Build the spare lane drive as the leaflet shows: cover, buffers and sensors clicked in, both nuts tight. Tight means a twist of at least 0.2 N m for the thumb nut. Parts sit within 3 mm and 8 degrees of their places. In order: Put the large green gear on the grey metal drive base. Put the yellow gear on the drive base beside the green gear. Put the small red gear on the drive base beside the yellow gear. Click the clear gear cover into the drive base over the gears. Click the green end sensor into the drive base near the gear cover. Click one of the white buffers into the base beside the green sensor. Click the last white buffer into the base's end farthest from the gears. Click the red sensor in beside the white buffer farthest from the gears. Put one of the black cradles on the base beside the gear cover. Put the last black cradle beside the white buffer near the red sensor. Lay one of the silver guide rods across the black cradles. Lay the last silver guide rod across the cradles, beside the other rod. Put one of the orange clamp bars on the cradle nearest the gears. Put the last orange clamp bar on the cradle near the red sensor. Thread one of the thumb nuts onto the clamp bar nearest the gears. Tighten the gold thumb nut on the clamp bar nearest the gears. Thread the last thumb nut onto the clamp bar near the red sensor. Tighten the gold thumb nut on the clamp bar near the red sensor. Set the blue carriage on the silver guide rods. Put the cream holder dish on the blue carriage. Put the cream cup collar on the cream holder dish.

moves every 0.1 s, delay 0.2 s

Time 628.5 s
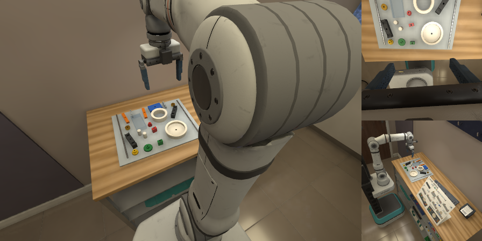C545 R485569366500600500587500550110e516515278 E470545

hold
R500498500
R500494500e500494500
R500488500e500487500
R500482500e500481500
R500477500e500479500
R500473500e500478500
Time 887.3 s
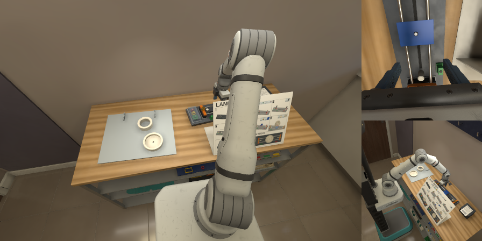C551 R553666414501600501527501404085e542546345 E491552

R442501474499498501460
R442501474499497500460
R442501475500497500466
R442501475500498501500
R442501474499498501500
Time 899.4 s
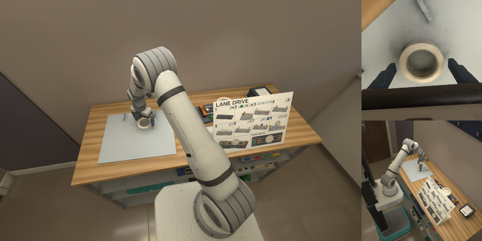C551 R445682390500600500593500462104e483557338 E491552

R500500500500500500500
R500500500500500500474
hold
hold
hold
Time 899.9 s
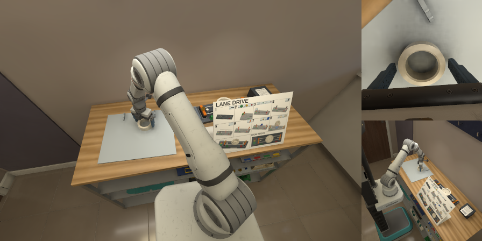C551 R445683390500600501593501463099e483558338 E491552

hold
hold
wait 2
R500488500
R502474501
R508460502
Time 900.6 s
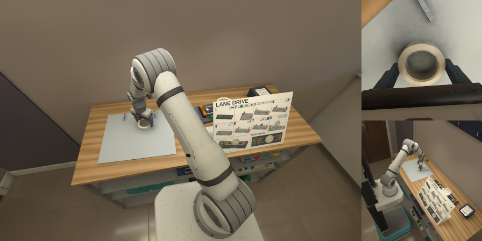C551 R445682390500600501593501463089e484557337 E491552

R518454504
R533460508500499500500
R547473511
R557487513499499500500
R559495515499498499500
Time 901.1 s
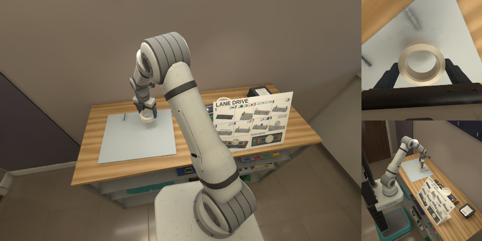C551 R458663393499600501593501464089e495544333 E491552

R560499515500498499500
R560499515500498500500
R560499514500498500500
R560499515
R560499515500498499500
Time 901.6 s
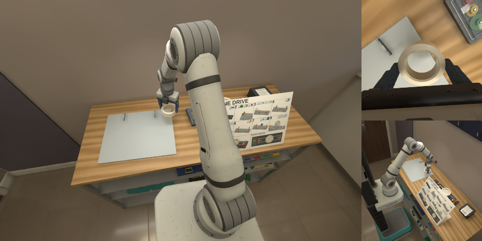C551 R489661401499600500594501467089e511540336 E491552

R560499514500498499500
R560499514500498500500
R560499515501498500500
R560499515501498499500
R560499514500498499500
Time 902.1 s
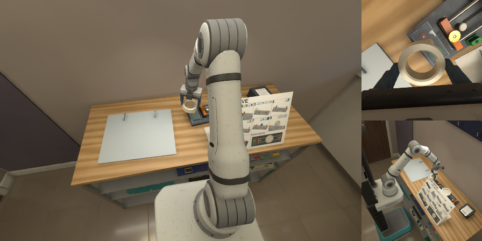C551 R520661409499600500596501471089e527541340 E491552

R559499514
R560499515500499500500
R559499515
R557500514500499499500
R550500512500499499500
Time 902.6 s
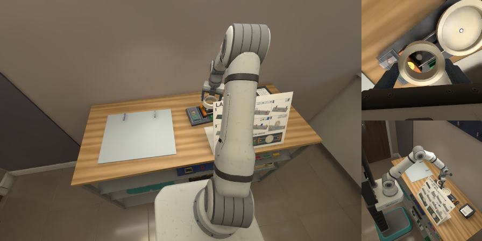C551 R552661417499600500596501473089e542545344 E491552

R541502510
R529503507
R519505505
R509504502
R503501500
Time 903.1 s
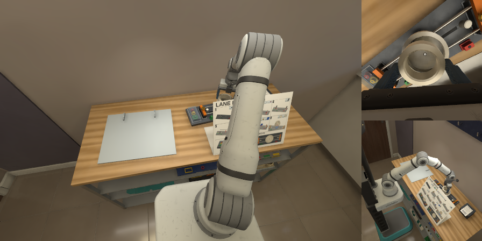C551 R571662422499600500597501474089e552551347 E491552

hold
hold
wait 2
R500501500
R500503500
R500505500
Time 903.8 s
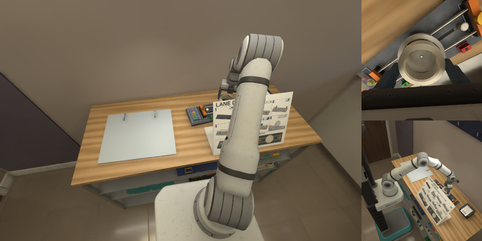C551 R572663422500600500597501474089e553552348 E491552

R500505500501500500500
R500505499
R500505499
R500506499
R500506500
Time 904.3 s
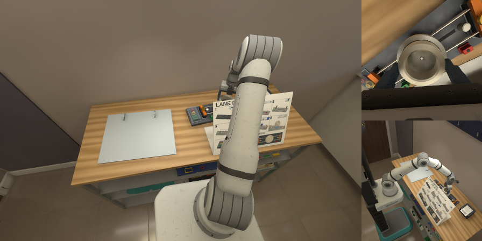C551 R572665422500600501597501474089e553553348 E491552

R500506500
R500505500
R499504500
hold
hold
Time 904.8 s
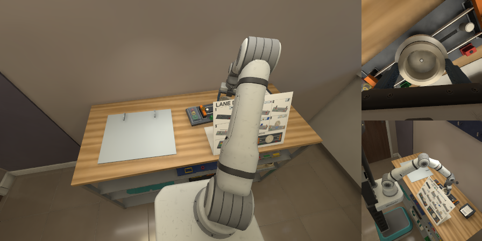C551 R572669422500600501597501474089e553554349 E491552

hold
R500500500500500500510
hold
hold
hold
hold
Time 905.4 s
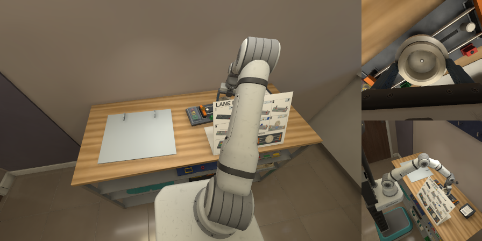C551 R572669422500600501597501474099e553554349 E491552

hold
R500491500
R500480500
R500468500
R500461499
R501456500
